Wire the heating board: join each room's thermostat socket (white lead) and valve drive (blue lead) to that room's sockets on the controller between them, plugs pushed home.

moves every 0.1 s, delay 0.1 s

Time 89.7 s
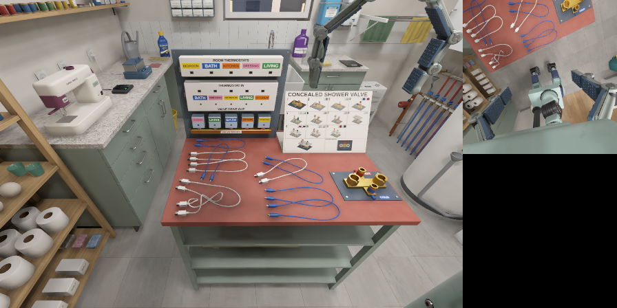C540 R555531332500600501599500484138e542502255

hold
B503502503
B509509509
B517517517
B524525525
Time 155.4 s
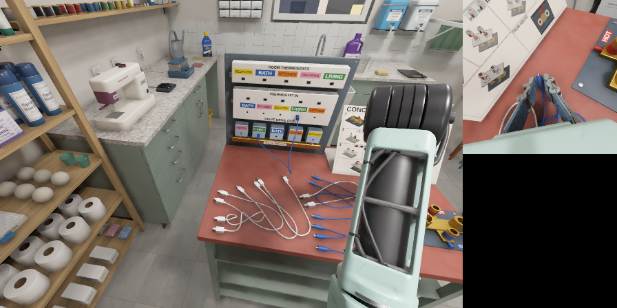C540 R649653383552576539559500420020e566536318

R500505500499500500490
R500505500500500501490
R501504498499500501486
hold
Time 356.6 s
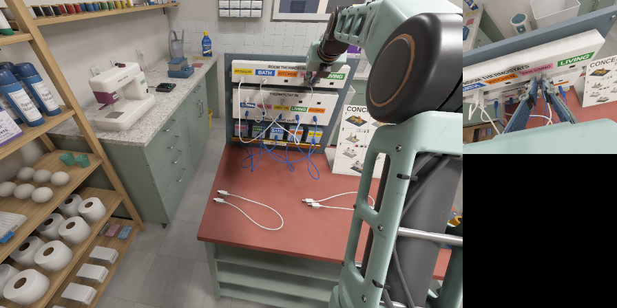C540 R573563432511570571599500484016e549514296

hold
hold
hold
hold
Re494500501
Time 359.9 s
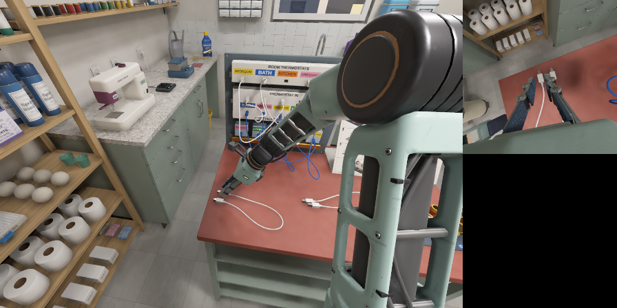C540 R496641367450586514527500596023e542515300

hold
hold
R500499500
hold
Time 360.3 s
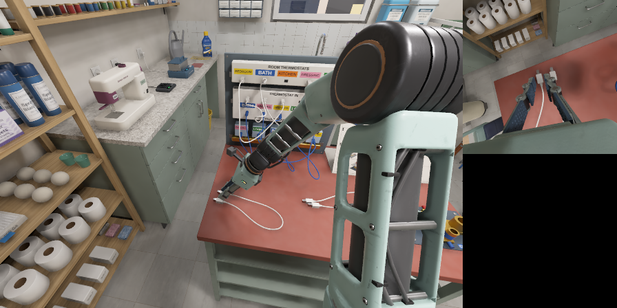C540 R495643368451586515528499596023e543516301

hold
R497513499500499501500
R495525498500498501500
R495526500
R496519501
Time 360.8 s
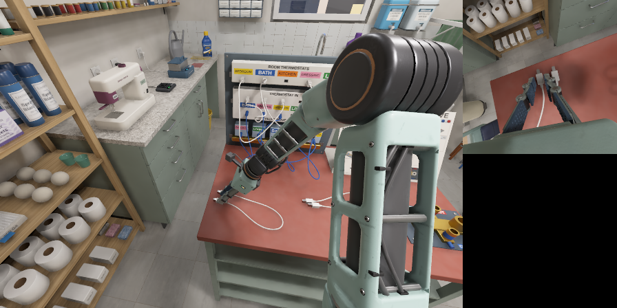C540 R494651367450585514526500597023e544521307

R497510500
hold
hold
R500503500500500500490
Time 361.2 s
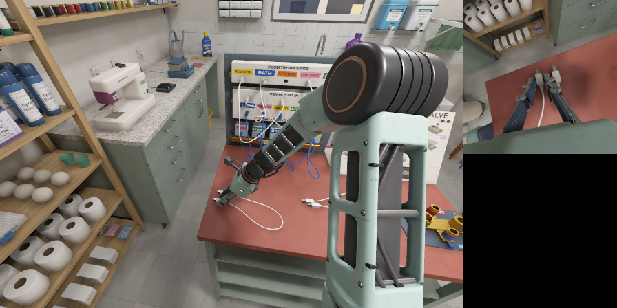C540 R493653367450585514526500597023e545522309

R500503500500500500490
R500503500499500500490
R500502501499500500492
R500502501500500500492
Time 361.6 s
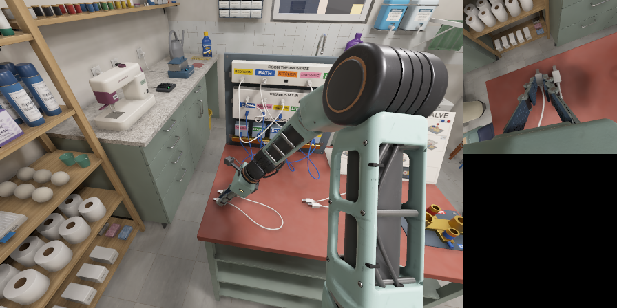C540 R493653367449585513526500597016e545522309

R500502500500500500492
hold
hold
R500485500
R501467500
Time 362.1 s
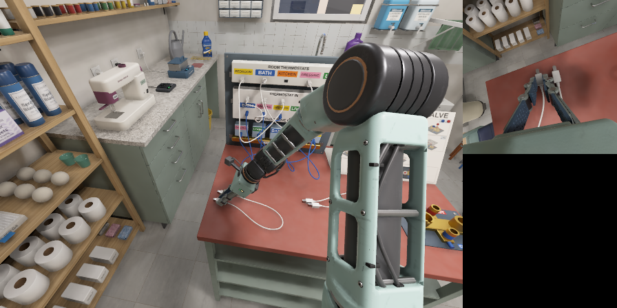C540 R493652367449585513526500597016e545521307

R505452499
R509446499
R514444500498502501500
R518443499497505503500
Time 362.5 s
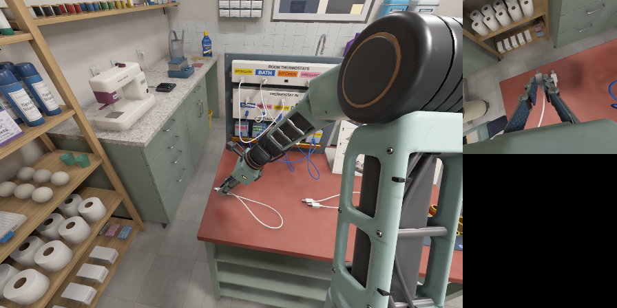C540 R496631367449585514526500596016e542511292

R520443500495511506500
R521445500493516509500
R521445501491519512500
R521447501491520513500
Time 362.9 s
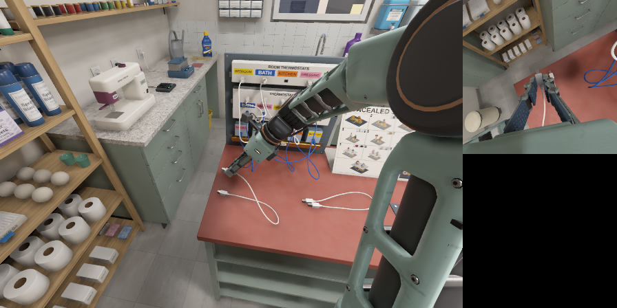C540 R506603367442580518547514587016e543505277

R522448502490521514500
R523449502490522516500
R524451504490522517500
R525452505490522518500
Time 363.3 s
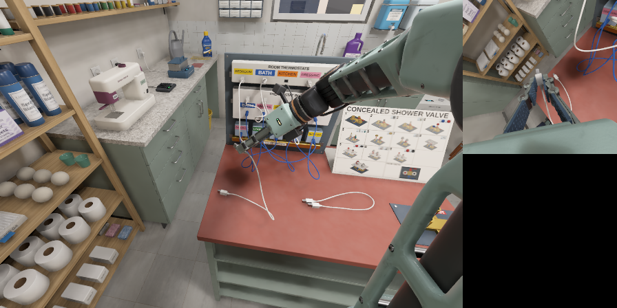C540 R515584368434571526565535568016e544503268

R528454507490521519500
R531457510491520519500
R537466516492520520500
R541475522492519521500
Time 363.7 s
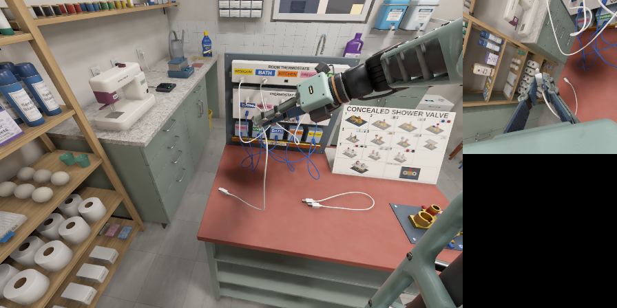C540 R530563373426554541567565535016e546503266

R544484527493516521500
R546490530493515521500
R547495533494514521500
R545498534495513521500
